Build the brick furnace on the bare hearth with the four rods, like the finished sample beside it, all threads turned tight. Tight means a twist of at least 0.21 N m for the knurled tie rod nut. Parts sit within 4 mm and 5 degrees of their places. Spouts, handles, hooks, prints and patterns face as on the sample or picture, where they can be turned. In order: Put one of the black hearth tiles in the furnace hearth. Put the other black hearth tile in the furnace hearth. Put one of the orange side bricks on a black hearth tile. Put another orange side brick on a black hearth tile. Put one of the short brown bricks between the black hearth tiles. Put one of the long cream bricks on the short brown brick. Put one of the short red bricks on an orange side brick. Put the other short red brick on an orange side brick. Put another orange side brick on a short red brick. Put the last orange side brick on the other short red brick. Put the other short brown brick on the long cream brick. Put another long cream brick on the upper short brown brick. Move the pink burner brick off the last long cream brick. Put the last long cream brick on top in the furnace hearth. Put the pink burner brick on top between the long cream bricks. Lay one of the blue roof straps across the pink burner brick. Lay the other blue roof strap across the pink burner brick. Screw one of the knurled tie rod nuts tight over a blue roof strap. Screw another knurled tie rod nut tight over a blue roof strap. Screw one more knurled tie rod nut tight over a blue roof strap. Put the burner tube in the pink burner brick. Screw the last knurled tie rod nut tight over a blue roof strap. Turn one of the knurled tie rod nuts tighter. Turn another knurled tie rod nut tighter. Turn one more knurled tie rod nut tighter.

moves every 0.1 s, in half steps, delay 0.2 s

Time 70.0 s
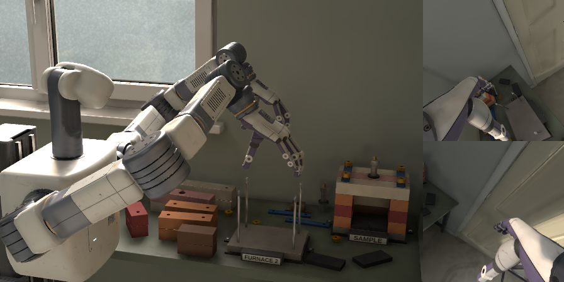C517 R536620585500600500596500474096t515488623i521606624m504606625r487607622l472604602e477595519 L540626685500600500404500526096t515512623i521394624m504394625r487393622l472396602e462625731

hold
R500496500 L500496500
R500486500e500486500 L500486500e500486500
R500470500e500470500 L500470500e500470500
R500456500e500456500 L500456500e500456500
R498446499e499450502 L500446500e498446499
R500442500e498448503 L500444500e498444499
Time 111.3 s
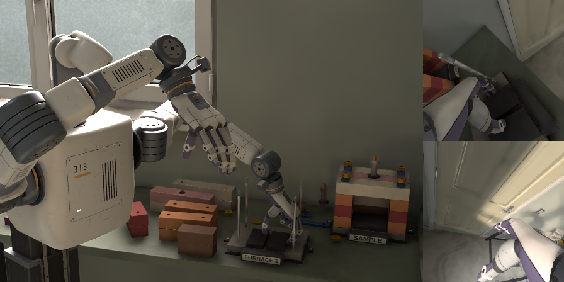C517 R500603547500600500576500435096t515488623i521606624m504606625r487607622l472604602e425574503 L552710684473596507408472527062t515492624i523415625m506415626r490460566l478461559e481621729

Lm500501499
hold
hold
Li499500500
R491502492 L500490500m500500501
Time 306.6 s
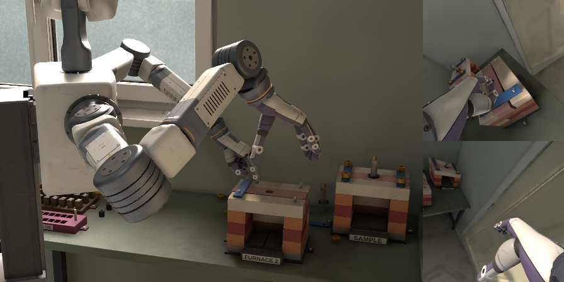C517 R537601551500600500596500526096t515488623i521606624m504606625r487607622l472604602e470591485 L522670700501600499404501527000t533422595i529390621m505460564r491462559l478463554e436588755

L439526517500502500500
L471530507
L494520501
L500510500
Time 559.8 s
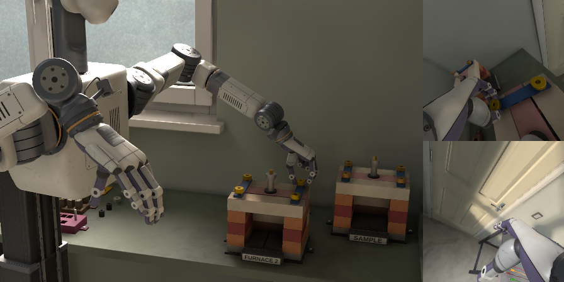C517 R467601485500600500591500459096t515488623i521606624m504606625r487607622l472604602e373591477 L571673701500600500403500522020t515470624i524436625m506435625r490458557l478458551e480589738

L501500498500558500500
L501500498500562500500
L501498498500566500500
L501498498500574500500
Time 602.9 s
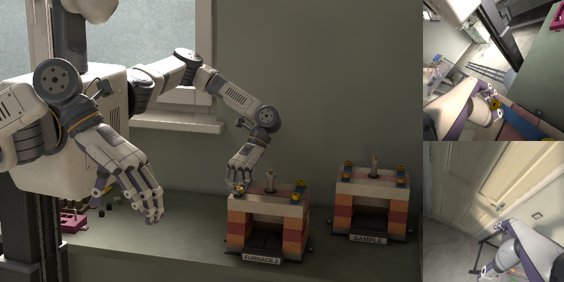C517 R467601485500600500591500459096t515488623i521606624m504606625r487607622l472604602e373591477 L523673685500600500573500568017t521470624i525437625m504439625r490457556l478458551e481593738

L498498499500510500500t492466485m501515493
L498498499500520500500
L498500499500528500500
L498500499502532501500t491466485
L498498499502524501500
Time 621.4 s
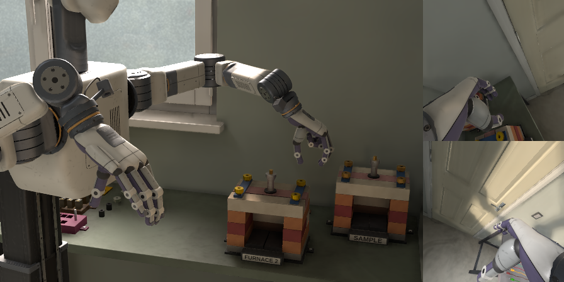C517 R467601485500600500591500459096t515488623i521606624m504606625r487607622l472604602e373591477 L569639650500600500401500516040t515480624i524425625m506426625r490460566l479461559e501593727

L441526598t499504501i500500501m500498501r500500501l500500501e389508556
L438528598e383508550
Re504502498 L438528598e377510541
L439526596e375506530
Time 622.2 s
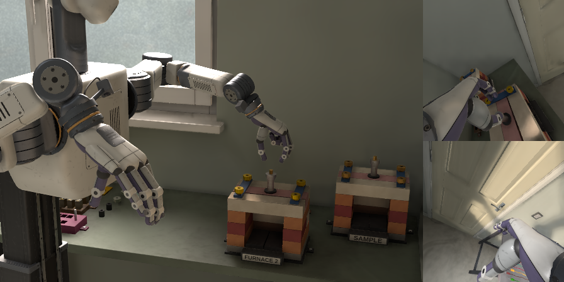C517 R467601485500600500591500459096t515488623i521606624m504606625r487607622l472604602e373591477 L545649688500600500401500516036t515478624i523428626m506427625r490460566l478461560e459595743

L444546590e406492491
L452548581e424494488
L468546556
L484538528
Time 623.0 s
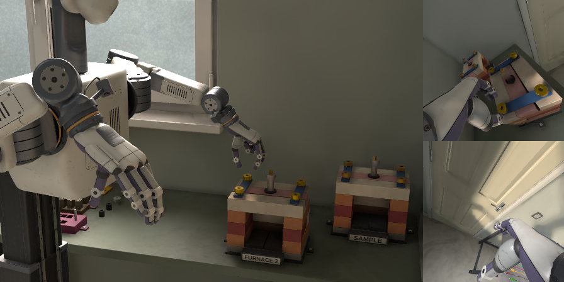C517 R467601485500600500591500459096t515488623i521606624m504606625r487607622l472604602e373591477 L530664712500600499401500516036t515478624i523428626m506427625r490460566l478461560e431594742

hold
L500512500
L500524500
L501532498502500501500
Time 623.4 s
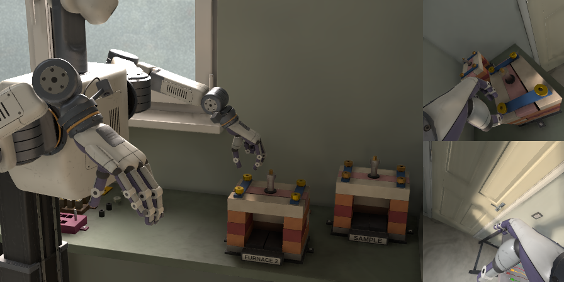C517 R467601485500600500591500459096t515488623i521606624m504606625r487607622l472604602e373591477 L530664712500600500401500516036t515478624i523428626m506427625r490460566l478461560e431594742

L503532499
L500532500
L499528502
L498516499
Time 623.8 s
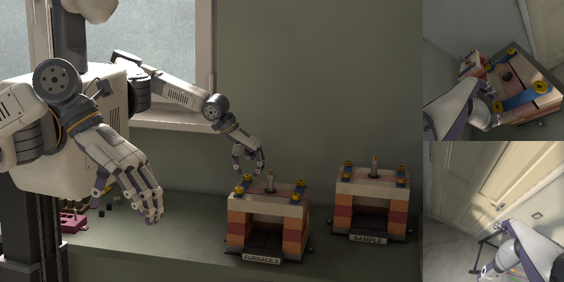C517 R467601485500600500591500459096t515488623i521606624m504606625r487607622l472604602e373591477 L530669712500600500401500516036t515478624i523428626m506427625r490460566l478461560e433594742

hold
hold
L500500500
hold
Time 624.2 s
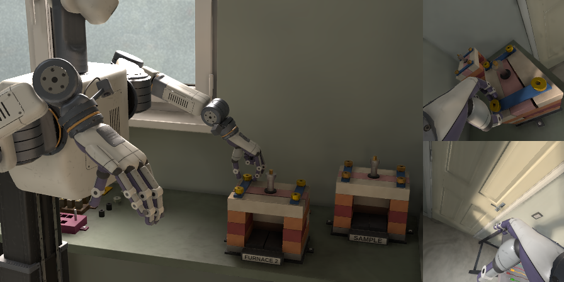C517 R467601485500600500591500459096t515488623i521606624m504606625r487607622l472604602e373591477 L530673712500600500401500516036t515478624i523428626m506427625r490460566l478461560e434595742

Lt500495500i500506500m500505500
hold
Lt500495500i500506500m500505500
Lt500496500i500506500m500505500
Lt500496500i500506500m500505500
Lt500501500i500502499m500505500
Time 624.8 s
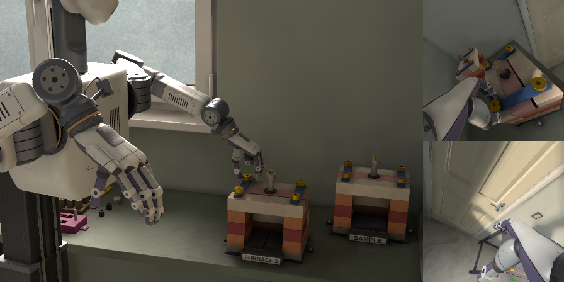C517 R467601485500600500591500459096t515488623i521606624m504606625r487607622l472604602e373591477 L530673712500600500401500516026t515474624i523433626m506432625r490460566l478461560e434595742

Lt501493498i499505498m500503498
Lt502478493i498511496m500508496r500500497l501500498
Lt504466486i498517494m499514493
Lt504465485i498518494m499516493r500500497l501499497
Li497518493r500500497l501500497
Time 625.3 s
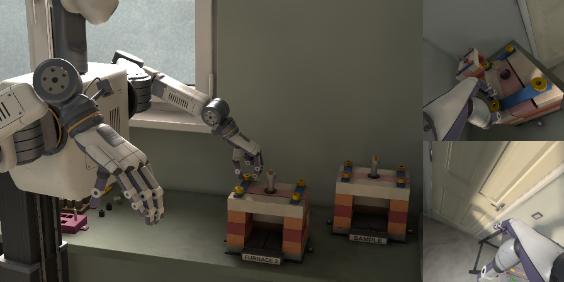C517 R467601485500600500591500459096t515488623i521606624m504606625r487607622l472604602e373591477 L530673712500600500401500516021t515472624i523437625m506435625r490460566l478461559e434595742

Lm500517493r500500497l501500498
Lr500500497l500500498
Lr500500497l500500498
hold
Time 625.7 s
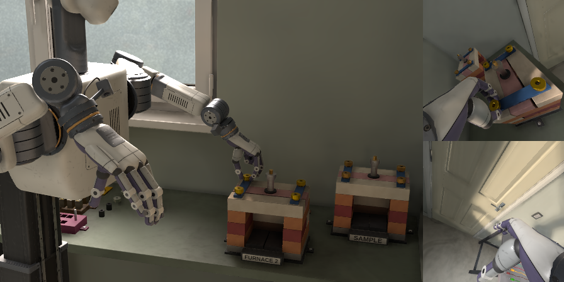C517 R467601485500600500591500459096t515488623i521606624m504606625r487607622l472604602e373591477 L530673712500600500401500516018t516470624i524438625m506436625r490460561l479461556e434595742

Lr500499497l500499498
hold
hold
L501500503500502500500t503466485i497517494m499517492r499499499l500499498
L501500503500504500500
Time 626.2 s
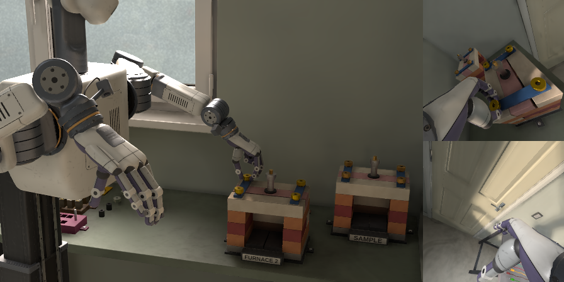C517 R467601485500600500591500459096t515488623i521606624m504606625r487607622l472604602e373591477 L530673712500600500401500516018t516470624i524438625m506436625r490459557l479460553e434595742

L501500503500512500500e504494501
L501500503500524500500t502467485r500498499
L501500503500540500500e521472502
Re500502500 L501500503502552501500e519486503
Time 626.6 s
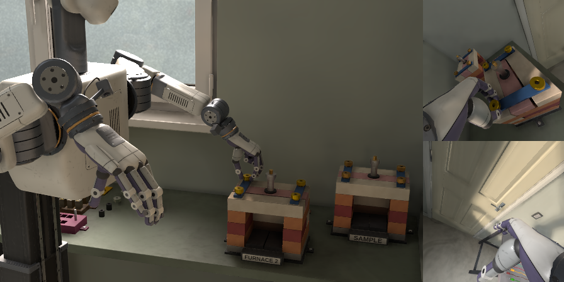C517 R467601485500600500591500459096t515488623i521606624m504606625r487607622l472604602e373591477 L530673712500600500402500518018t516470624i523438625m506436625r490458557l478459551e434595742

L501500503500560500500e511522502
L502500501500564500500
L502500501500576500500e528554501
L502500501500592500500
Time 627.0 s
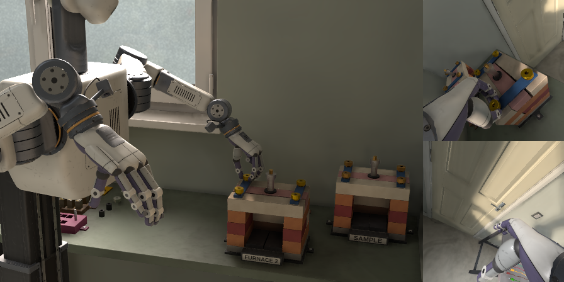C517 R467601484500600500591500459096t515488623i521606624m504606625r487607622l472604602e373591477 L530673712499600501413499549018t516470624i523438625m505436625r490457556l478459551e437593743

L502500501497608501500
L503500499499618502500t499467486i498518493
L503500499499604502500
L501498498500578500500
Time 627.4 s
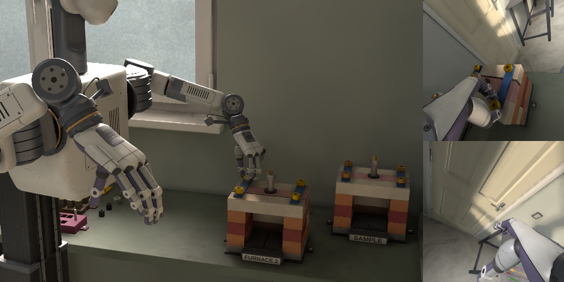C517 R467601485500600500591500459096t515488623i521606624m504606625r487607622l472604602e373591477 L530673712500600501447499585018t518470624i523437626m505436625r490457556l478459551e445602743

L498498499500546500500t495467485m500513494
L497498498500522500500
hold
Lt492467485m501512494
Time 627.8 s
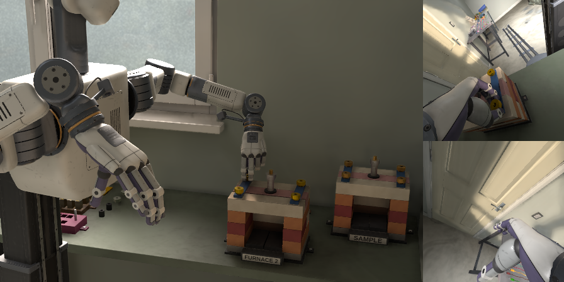C517 R467601485500600500591500459096t515488623i521606624m504606625r487607622l472604602e373591477 L531673712501600500509500600017t521470624i525437626m505439624r490457556l478459551e460601743

hold
L499498497500502500500
L499498497500512500500
L499498497500524500500t491467485m501513494
L499498497500532500500
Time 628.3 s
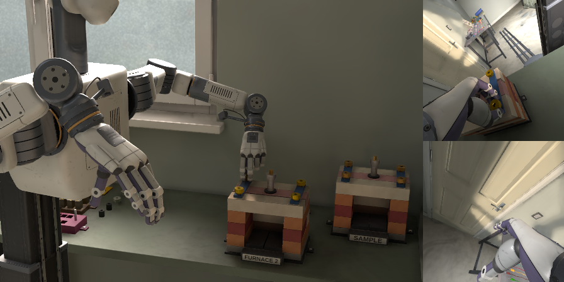C517 R467601485500600500591500459096t515488623i521606624m504606625r487607622l472604602e373591477 L530673712500600500512500599017t520470624i525437626m505438624r490457556l478459551e461601743

L499498497500530500500
L499498497500520500500t490467485
hold
hold
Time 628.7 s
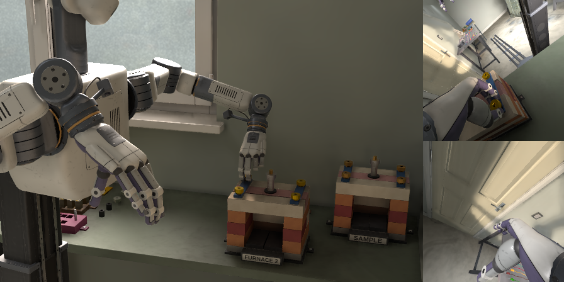C517 R467601485500600500591500459096t515488623i521606624m504606625r487607622l472604602e373591477 L530673712500600500529500596017t520470624i525438625m505438624r490457556l478459551e465600742

L498498499500510500500t488467485
L499498497500518500500
L501500498500522500500
L507498497500520500500i497513495m500516493
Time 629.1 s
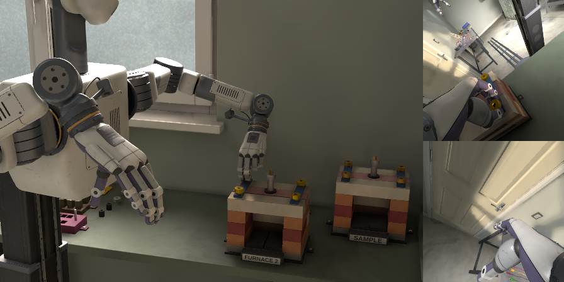C517 R467601485500600500591500459096t515488623i521606624m504606625r487607622l472604602e373591477 L530673712500600500533500594017t520470624i525438625m505437625r490457556l478459551e466600742

L507498497500514500500
hold
hold
Lt490468485m501517492
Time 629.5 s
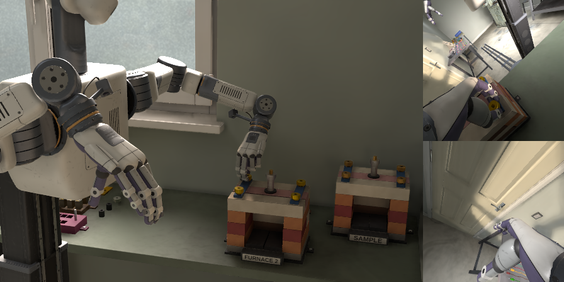C517 R467601485500600500591500459096t515488623i521606624m504606625r487607622l472604602e373591477 L529673713500600500544500590016t518469624i524440625m505436625r490457556l478459551e469599741

hold
Lt495484495i498507498m500509497
Lt500499500i500501500m499501500
Lt500502500i500498500m499498500
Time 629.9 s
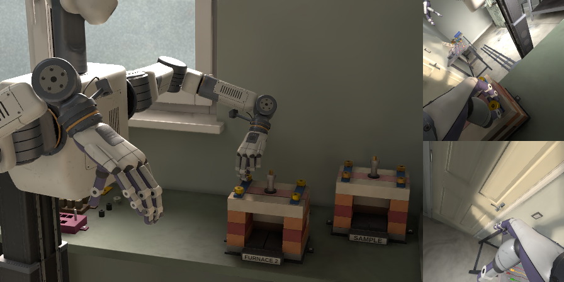C517 R467601485500600500591500459096t515488623i521606624m504606625r487607622l472604602e373591477 L529673713500600500545500590016t518469624i524441625m506435625r490457556l478459551e469599741

Lt499504500i500496500m499496500
Lt496510500i500488500m500489500r500501502l500501501
Lt495511500i500486500m500491500r500500504l501502505
L501500498t496508500i499490500m501495500r500501505l500501504
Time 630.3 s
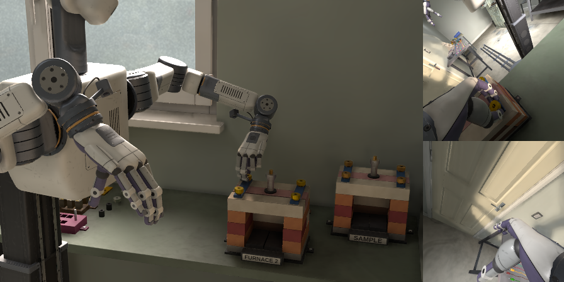C517 R467601485500600500591500459096t515488623i521606624m504606625r487607622l472604602e373591477 L530673712500600500545500589022t520473624i524437625m505433625r490457556l478459551e469599741

Lt498502500i499497500r500503505l500501503
Lr500503504l500501504
Lr500502503l501501504
Lt500499500r500500502l501500504
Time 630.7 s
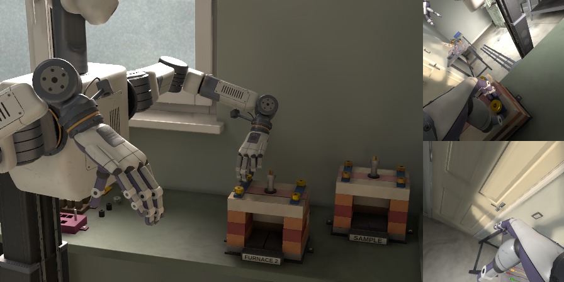C517 R467601485500600500591500459096t515488623i521606624m504606625r487607622l472604602e373591477 L530673712500600500545500589042t515482624i524425625m506425625r490459561l478460555e470599741

L500498500r500500502
L500488500
L498472499r500500501
L497462491500494500500e483510503
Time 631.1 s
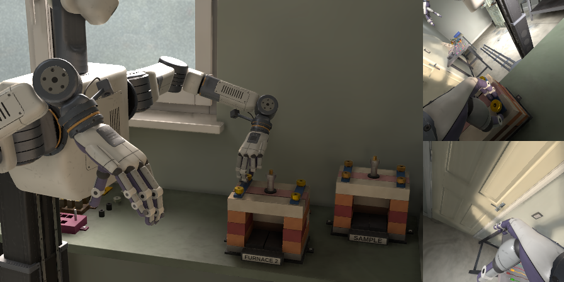C517 R467601485500600500591500459096t515488623i521606624m504606625r487607622l472604602e373591477 L530673712500600500545500589041t515481624i524426625m506425625r490460565l479461559e470599741

L492462476500484500500
L489468459500472500500
L485480450500466500500
L483488446500464500500
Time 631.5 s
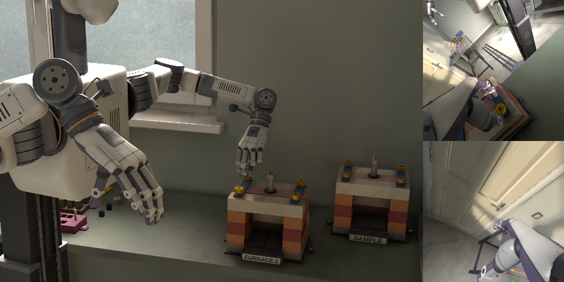C517 R467601485500600500591500459096t515488623i521606624m504606625r487607622l472604602e373592477 L530667711500600500543500590040t515481624i524426625m506425625r490460566l479461560e466600742

L484490444500462500500
L484488444500462500500e460510503
L484490444498462499500
L483492446498464499500
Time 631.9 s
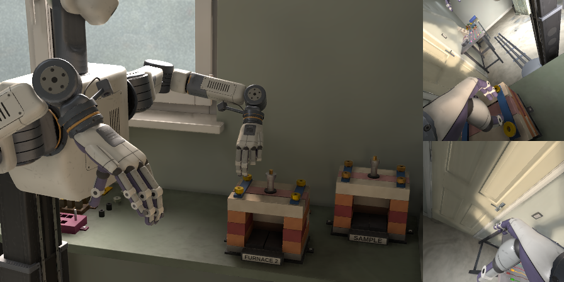C517 R467601485500600500591500459096t515488623i521606624m504606625r487607622l472604602e373592476 L527663699500600501518499598040t515481624i524426625m506425625r490460566l479461560e458601743

L485492447498464499500
L489498459497472501500
L493512474499484502500
L497518491500494500500
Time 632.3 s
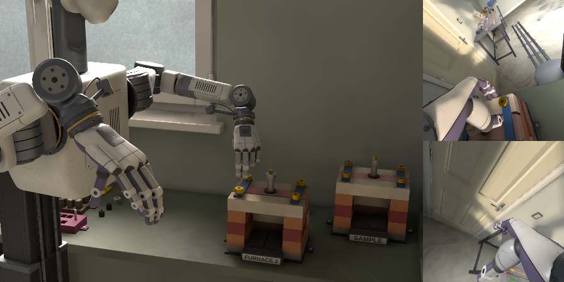C517 R467601485500600500591500459096t515488623i521606624m504606625r487607622l472604602e373591477 L524661689501600500492500600040t515481624i524426625m506425625r490460566l479461560e451602743

L499512497
hold
hold
hold
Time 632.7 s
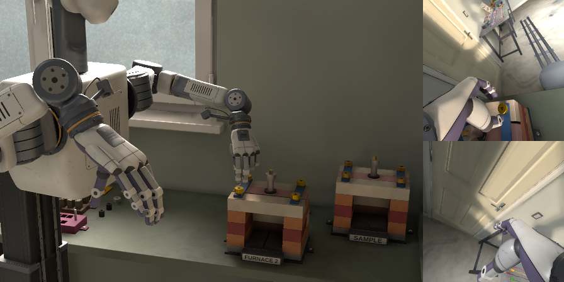C517 R467601485500600500591500459096t515488623i521606624m504606625r487607622l472604602e373591477 L523664685500600500485500599040t515481624i524426625m506425625r490460566l479461560e450602743

L500512500t500497500i500501500m500502500
L502526501t501489498i500505499m500505498r500499499l500500498
L502534501t500496500i500502500m500502500r500499500l500500499
L500534500t501489498i500506499m500506499r500499498l500500498e508508498
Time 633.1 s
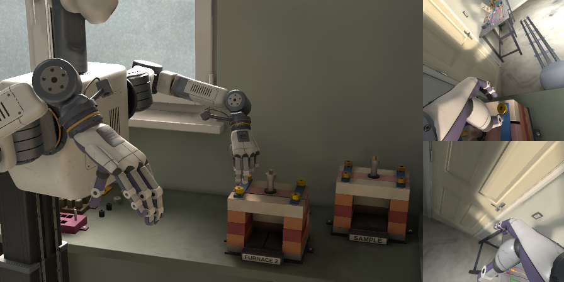C517 R467601485500600500591500459096t515488623i521606624m504606625r487607622l472604602e373591477 L523665685500600500485500599038t515479624i524426625m506426625r490460566l479461560e450602743

L500532500500498500500t499505501i500499501m501499501r500500501l500500501
L500528500
L500518500t499508501
Li500499500
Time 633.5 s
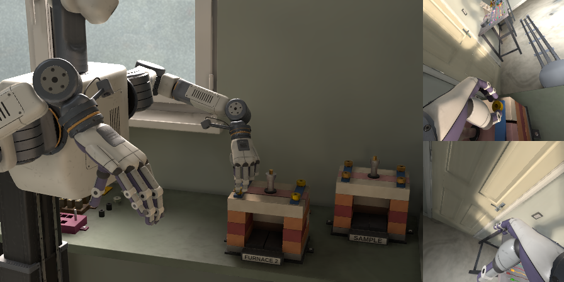C517 R467601485500600500591500459096t515488623i521606624m504606625r487607622l472604602e373591477 L523671685500600500484500599029t516474624i524430625m506430625r490460565l478461559e451602743

Lt500501500
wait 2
Lt500495500i500505500m500505500
hold
Lt500495500i500505500m500505500
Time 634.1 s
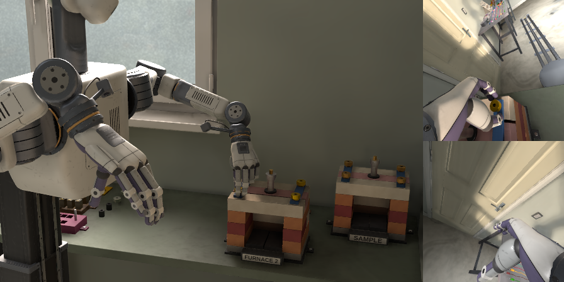C517 R467601485500600500591500459096t515488623i521606624m504606625r487607622l472604602e373591477 L523673685500600500484500599036t515479624i524428625m507428625r490460566l478461559e452602743

Lt500496500i500506500m500505500
Lt500496500i500505500m500505500
Lt500501500i500506500m500505500
Lt501494499i500504499m499503499
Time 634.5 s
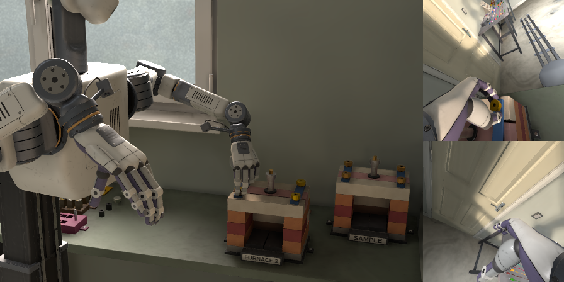C517 R467601485500600500591500459096t515488623i521606624m504606625r487607622l472604602e373591477 L523673685500600500484500599024t515474624i524435626m507435625r490460566l478461559e452602743

Lt502479494i499509497m499509496r500500498l501500498
L499500502t504466487i497515494m499514493r500500497
Lt503467486i497515494m499514493l501500497
Lt502475491i498512496m500511495r500500497
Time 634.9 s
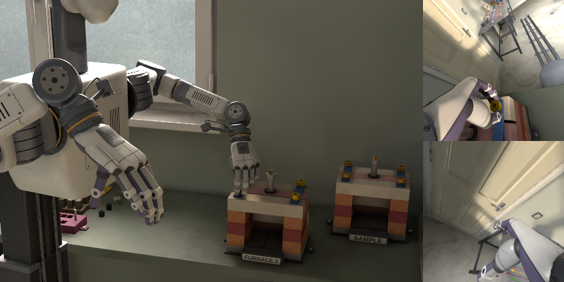C517 R467601485500600500591500459096t515488623i521606624m504606625r487607622l472604602e373591477 L523673685500600500484500599020t515473624i524437625m506437625r490460565l479461559e452602743

Lt502476492r500500497l501500497
hold
Lm499512495r500500497l500500498
Ll500500498
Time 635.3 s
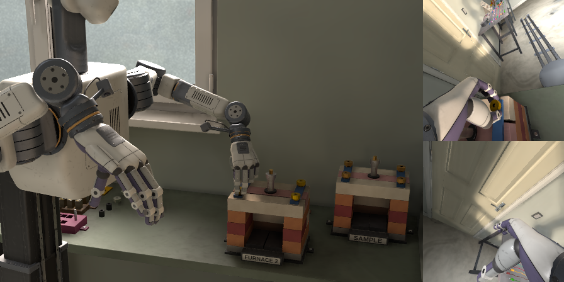C517 R467601485500600500591500459096t515488623i521606624m504606625r487607622l472604602e373591477 L523673685500600500484500599020t516472624i524437625m507436625r490460561l479461555e452602743

hold
Lr500499498l500499498
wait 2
Lt501476492r499499499l500499499
L500500500500516500500
L500500500500546500500
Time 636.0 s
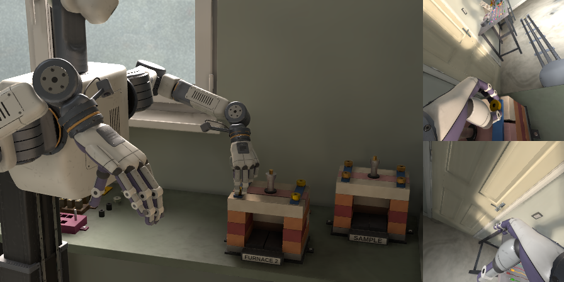C517 R467601485500600500591500459096t515488623i521606624m504606625r487607622l472604602e373591477 L523673685500600500484500599020t516472624i524437625m506436625r490459558l479460552e452602743

L503500499500562500500r500499499l500499499
L501500498501558503500t500473490i497513495m500513494
L500500500501538503500t499469487i497516494m500513494r500499499
L498498499500518500500t498466485i497518493m500514493
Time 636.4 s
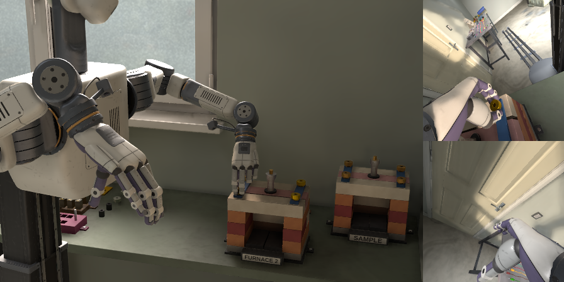C517 R467601485500600500591500459096t515488623i521606624m504606625r487607622l472604602e373591477 L523673685500600500514500599019t518471624i524437625m505438625r490458556l478458551e459602743

Lm500513494
L497498501500502500500
Lt496467486
hold
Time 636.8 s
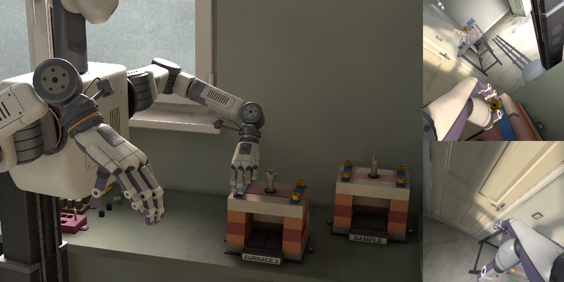C517 R467601485500600500591500459096t515488623i521606624m504606625r487607622l472604602e373591477 L523673685500600500525500597018t519471624i523437625m505439624r490457556l478458550e464601742

L497498498500502500500
L497500498500512500500
L498500499500524500500t495468486
L498498499500530500500
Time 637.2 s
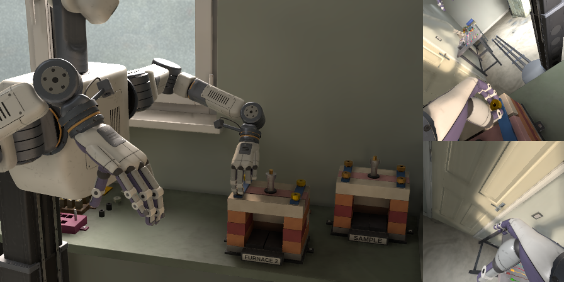C517 R467601485500600500591500459096t515488623i521606624m504606625r487607622l472604602e373591477 L523673685500600500526500597018t519471624i523437625m505439624r490457556l478458550e464601742

L498498499500530500500t493468486
L497498501500520500500
L497500501500510500500t491467485
hold
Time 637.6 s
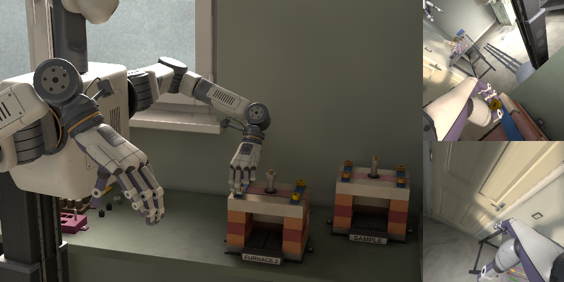C517 R467601485500600500591500459096t515488623i521606624m504606625r487607622l472604602e373591477 L523673685500600500543500590017t520471624i523436625m505440624r490457556l478458550e469600741

hold
hold
L497498501500510500500t489467485m501511494
L497498501500518500500
L497500501500522500500
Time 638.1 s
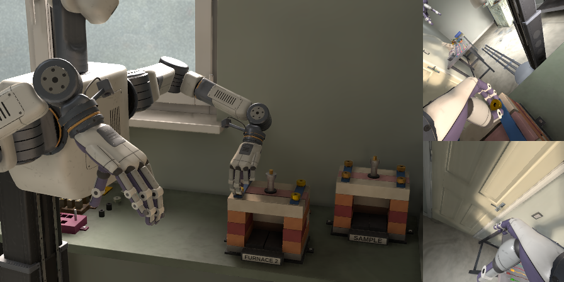C517 R467601485500600500591500459096t515488623i521606624m504606625r487607622l472604602e373591477 L523673685500600500544500590017t520471624i523436625m505440624r490457556l478458550e470599741

L497500501500522500500
Lt488468485
L497498501502508501500
hold
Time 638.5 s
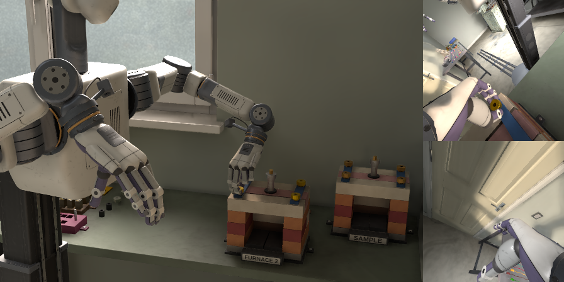C517 R467601485500600500591500459096t515488623i521606624m504606625r487607622l472604602e373591477 L523673685500600499554501584018t519471624i523436625m505439624r490457556l478458550e473599740

hold
Lt496475491i499515495m501509496
Lt497491498i500505499m501503499
Lt500501500i500499500m500499500
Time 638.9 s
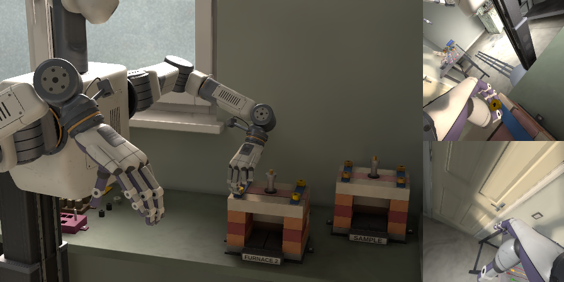C517 R467601485500600500591500459096t515488623i521606624m504606625r487607622l472604602e373591477 L523673685499600500556500583018t517471624i523436626m505439624r490457556l478458550e474599740

L497498501t499503500i499497500m500497500
Lt499504500i499495500m499495500
Lt497509499i500490499m500489500r500500503l500502504
Lt497508500i501492500m501489501r500501504l500501503
